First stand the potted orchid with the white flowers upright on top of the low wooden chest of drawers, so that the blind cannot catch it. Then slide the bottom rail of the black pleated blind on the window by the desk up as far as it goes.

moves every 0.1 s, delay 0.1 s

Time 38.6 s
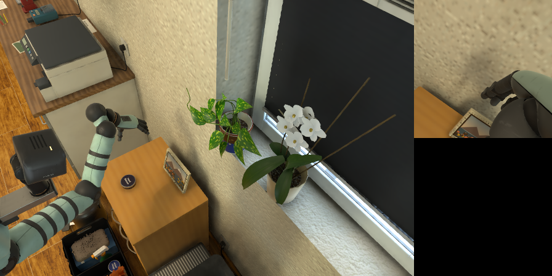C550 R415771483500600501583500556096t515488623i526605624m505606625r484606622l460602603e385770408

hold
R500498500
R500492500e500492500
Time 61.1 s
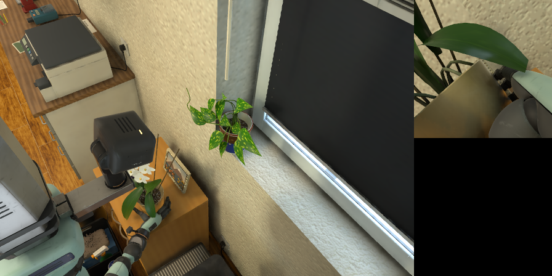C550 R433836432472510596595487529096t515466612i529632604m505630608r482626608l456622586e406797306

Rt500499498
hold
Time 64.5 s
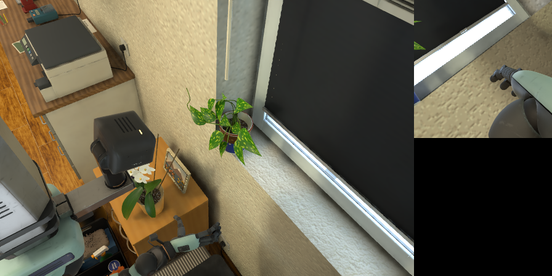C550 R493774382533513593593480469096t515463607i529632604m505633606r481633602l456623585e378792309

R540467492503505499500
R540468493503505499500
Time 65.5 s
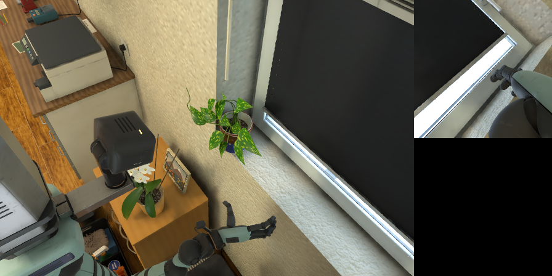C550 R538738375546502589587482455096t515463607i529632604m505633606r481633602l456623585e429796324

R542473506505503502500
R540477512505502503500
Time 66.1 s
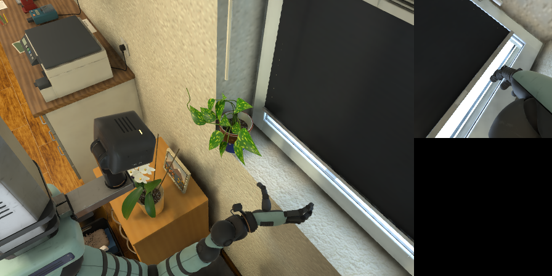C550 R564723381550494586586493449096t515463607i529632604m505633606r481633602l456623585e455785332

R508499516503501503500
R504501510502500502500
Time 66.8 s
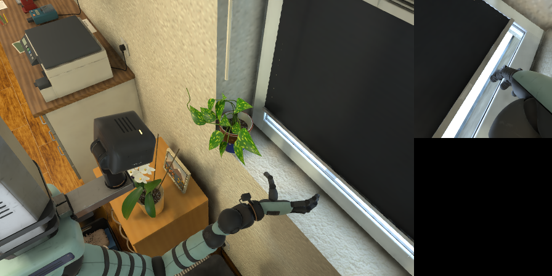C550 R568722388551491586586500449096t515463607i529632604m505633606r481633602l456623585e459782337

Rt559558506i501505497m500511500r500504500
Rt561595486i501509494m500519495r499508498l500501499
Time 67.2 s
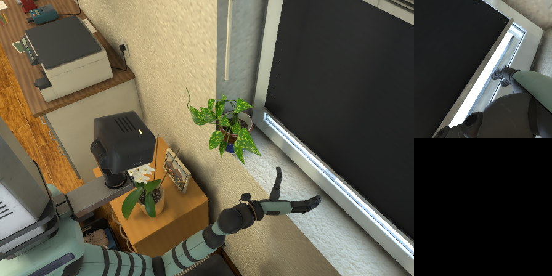C550 R568722388551491586586500449096t573513614i530638601m505645605r481638601l456623585e459782337

Rt470551476i500502498m500499503
Rt481517494i500499501m500495505r500501499
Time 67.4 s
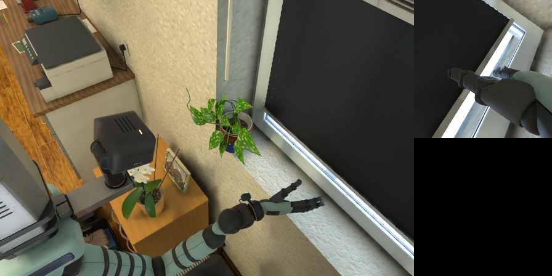C550 R568722388551491586586500449050t579583583i530642598m505654600r480643599l456622586e459782337

Rt490502504i499492508m500475518r501491509l500499500
Rt492491512i498483516m500419517r505445523l505478514
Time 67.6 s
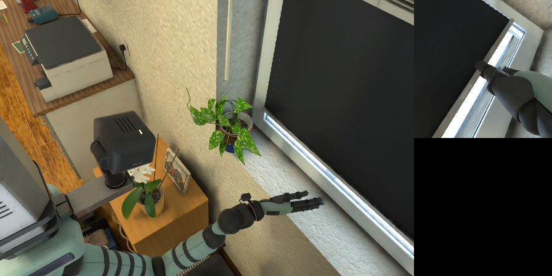C550 R568722388551491586586500449032t561601576i530643598m505652604r480645598l456620588e459782337

Rt485484515i497478517m500394477r509402499l514436510
Rt478483513i497477515m500417443r508406457l517419476
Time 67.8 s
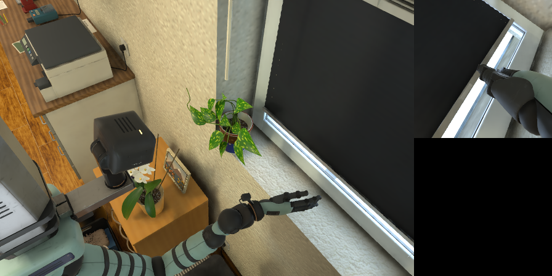C550 R568722388551491586586500449016t557598581i529635605m505622622r481630611l457616592e459782337

Rt481485507r504446442l512441453
Rt490492503i499492504l504478457
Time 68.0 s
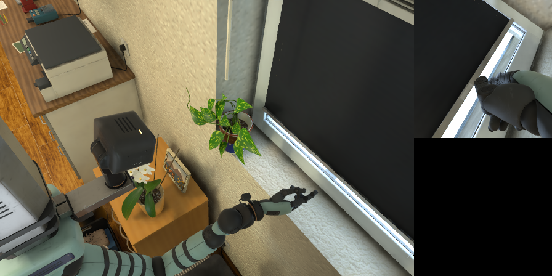C550 R568722388551491586586500449000t545587591i528620616m505544592r489549602l469558599e459782337

Rt496495503i500495502m500501493
Rt498498501r500501494l500501494
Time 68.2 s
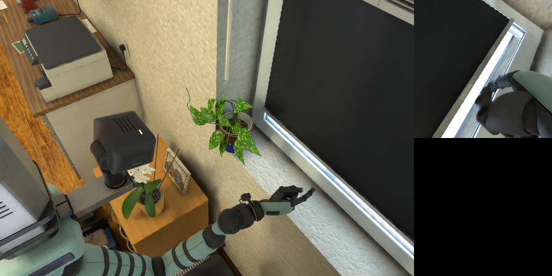C550 R568722388551491586586500449000t535580594i527613620m505540566r489536565l473536560e459782337

R505500504t498499501r500501495
R515500510
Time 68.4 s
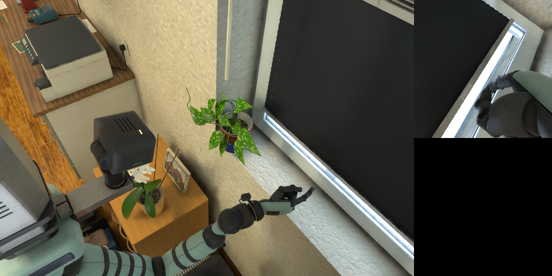C550 R568722388551491586586500449000t534578595i526610621m505540564r489536562l473536556e459782337

R523500516t499500499
R527501519t500500499
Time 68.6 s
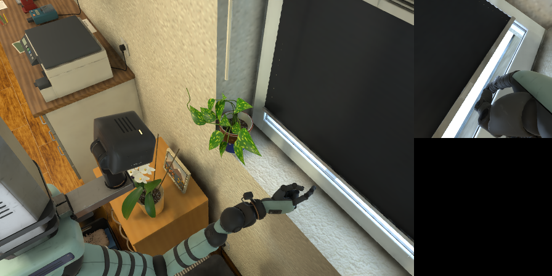C550 R571722390551491586586500449000t533578595i526610621m505541564r489537559l473537555e461780339

R525500518
R521498515
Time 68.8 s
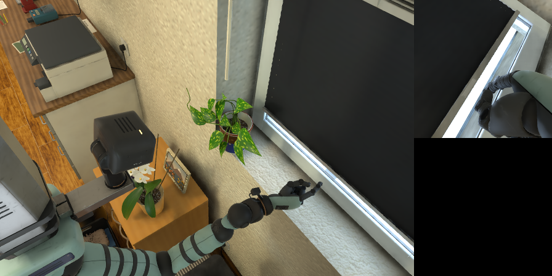C550 R578722394551491586586500449000t533578594i526610621m505541564r489537558l473537554e464777341

R515494510
R508487505
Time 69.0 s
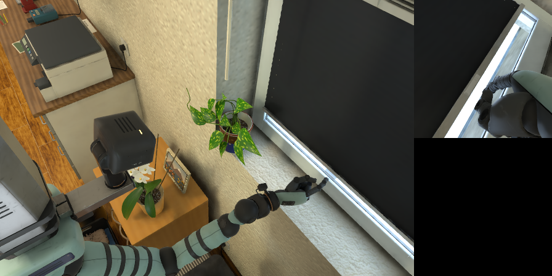C550 R582722397551491586586500449000t533578594i526610621m505541564r489537558l473537554e468773343

R502483502
R500481500
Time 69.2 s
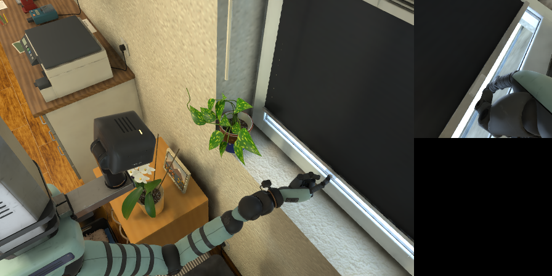C550 R585719399551491586586500449000t533578594i526610621m505541564r489537558l473537554e470771344

R500473500
R500463500501501498500
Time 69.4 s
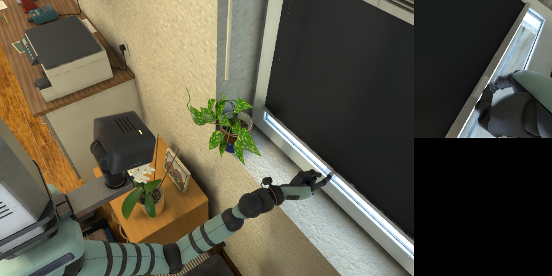C550 R585716399551492586586501449000t533578594i526610621m505541564r489537558l473537554e471769345

R500456501502501498500i500501500
R500451501502500498500
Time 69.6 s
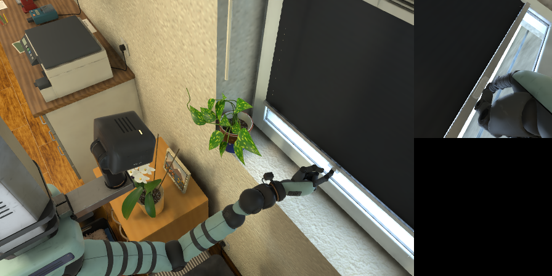C550 R585708399551490585586501448000t533578594i526609621m505541564r489537558l473537554e474766346

R501448500
R501448500501500498500
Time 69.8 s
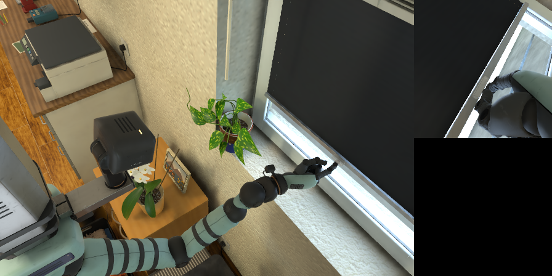C550 R584698399551488585586501448000t533578594i526610621m505541564r489537558l473537554e478761348

R501448500502500497500
R500449501502500498500
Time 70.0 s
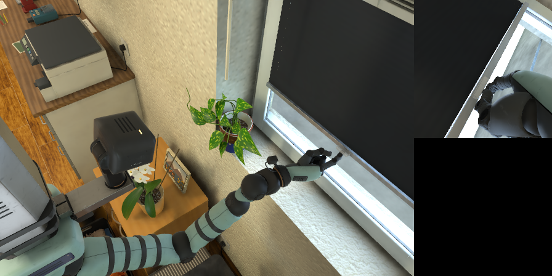C550 R585686399551487585586501448000t533578594i526609622m505541564r489537558l473537554e482755349

R500449501501500498500
R500448501501500498500i500502499
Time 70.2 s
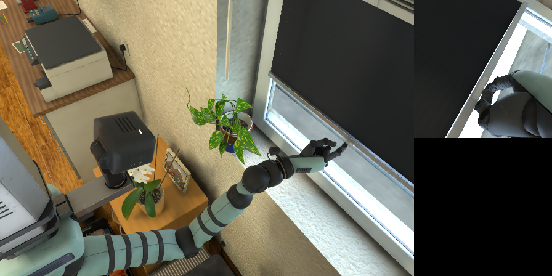C550 R585675399551485585586501448000t533578594i526609622m505541564r489537558l473537554e485748351

R501449500502500498500
R501448500502500498500
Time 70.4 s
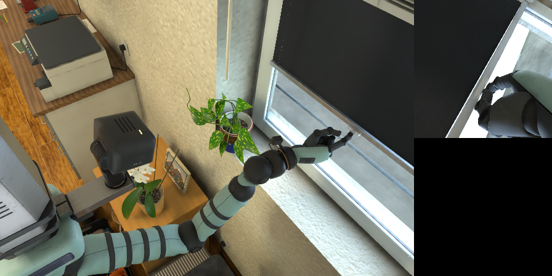C550 R585664399551484584586501448000t533578594i526610621m505541564r489537558l473537554e489741353

R501449500502500498500
R500448500502500498500
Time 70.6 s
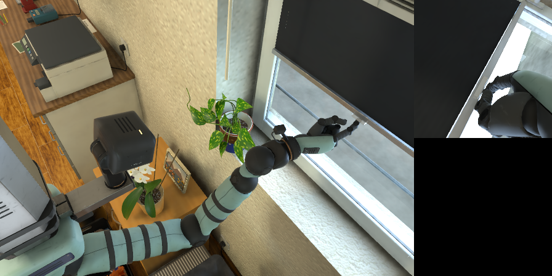C550 R585653399551482584586501448000t533578594i526610621m505541564r489537558l473537554e492732354

R500449500501500498500
R500448500501500497500
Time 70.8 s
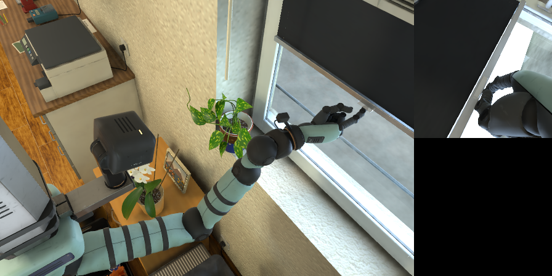C550 R585641399550480584586501449000t533578594i526610621m505541564r489537558l473537554e494724355

R500451500502500498500
R500453500502501498500
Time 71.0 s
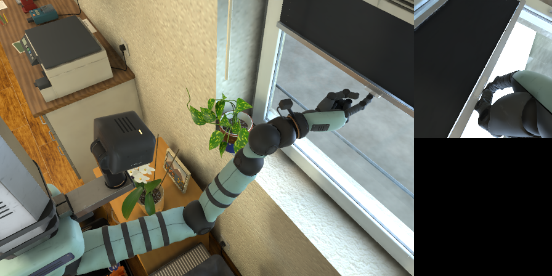C550 R585630399550478584586500449000t533578594i526610621m505541564r489537558l473537554e495714355

R500458500501501498500
R500464500501500498500i500502500
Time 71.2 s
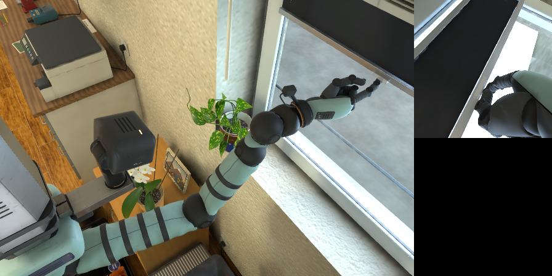C550 R585620399550476583586501449000t533578594i526610621m505541564r489537558l473537554e495705356

R500471499
R500478499
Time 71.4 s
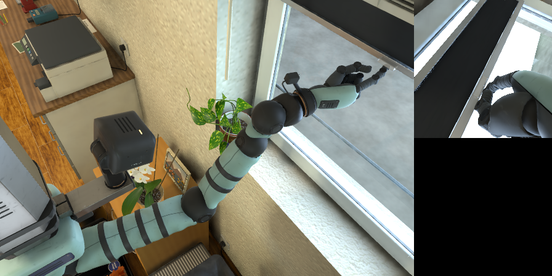C550 R585612399550475583586501449000t533578594i526610621m505541564r489537558l473537554e495697356

R500486500i500503499
R500494500i500501499
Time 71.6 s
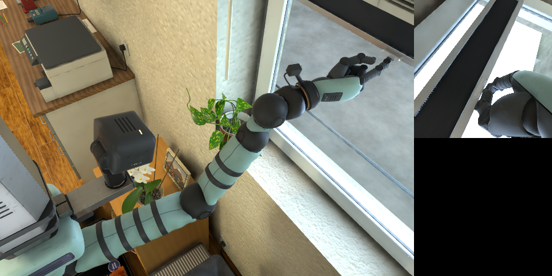C550 R585607399550475583586501449000t533578594i526610622m505541564r489537558l473537554e495692356

hold
Ri500501499
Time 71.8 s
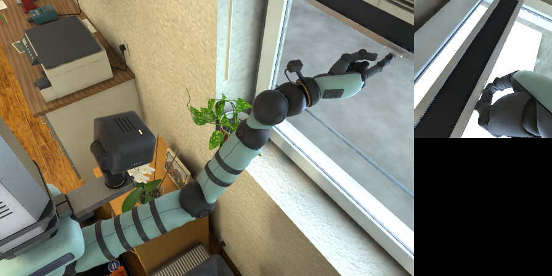C550 R585605399550475583586501449000t533578594i526611622m505541564r489537558l473537554e495691356

hold
R500498500
R500496500
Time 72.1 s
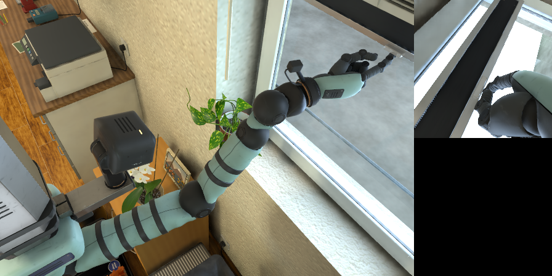C550 R585605399550475583586500449000t533578594i527611621m505541564r489537558l473537554e495691356

R500494500
R500493500
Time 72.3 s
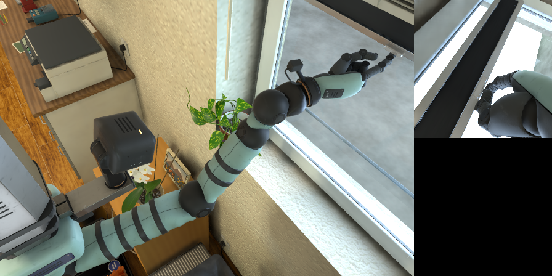C550 R585605399550475583586500449000t533578594i527611621m505541564r489537558l473537554e495690356

R500493500500500499500
R500493500
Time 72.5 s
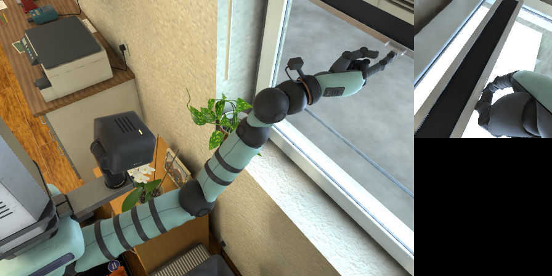C550 R585604399550475583586501449000t533578594i527611621m505541564r489537558l473537554e494689356

R500500500500500499500i500501500
hold
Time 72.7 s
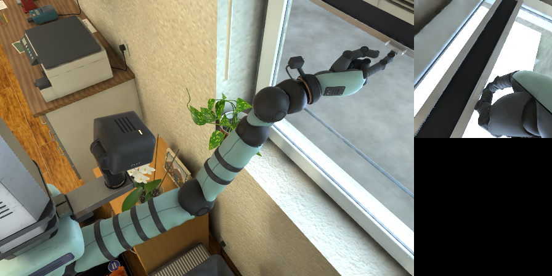C550 R585603399550475583586502449000t533578594i526610621m505541564r489537558l473537554e494688356

hold
hold
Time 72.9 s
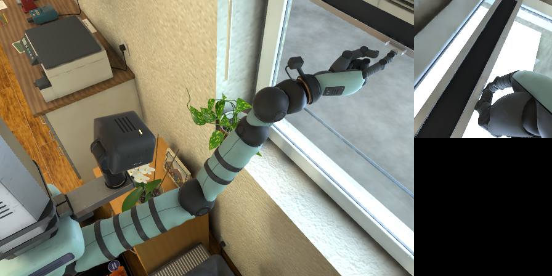C550 R585603399550474583586501449000t533578594i527611621m505541564r489537558l473537554e494688356

hold
hold
R497509498
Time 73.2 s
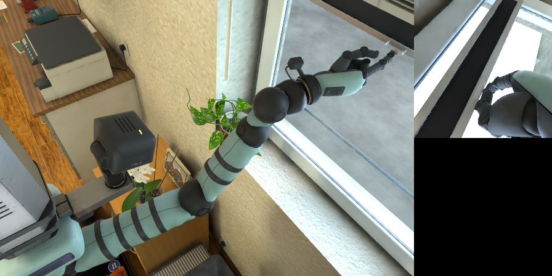C550 R585604399550474583586501449000t533578594i526610621m505541564r489537558l473537554e494689356

R494518494
R489525488i500499500
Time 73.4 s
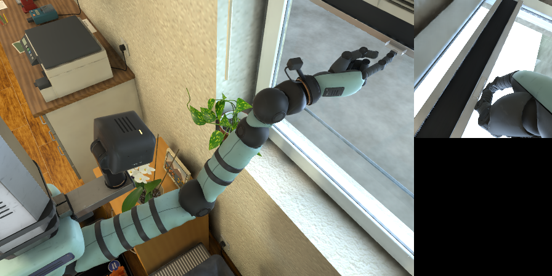C550 R584605399550474583586501449000t533578594i527611621m505541564r489537558l473537554e495691356

R482525482500500499500
R479527480
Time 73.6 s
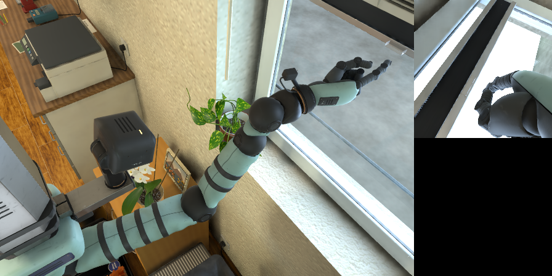C550 R582610396550474583586500448000t533578594i527611621m505541564r489537558l473537554e496698355

R479526480
R482523481
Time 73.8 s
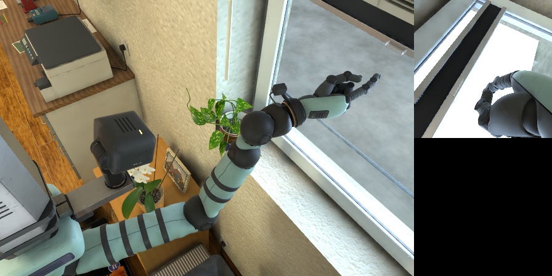C550 R577616392550474583586500448000t533578594i526610621m505541564r489537558l473537554e497707353

R485519484
R488515488
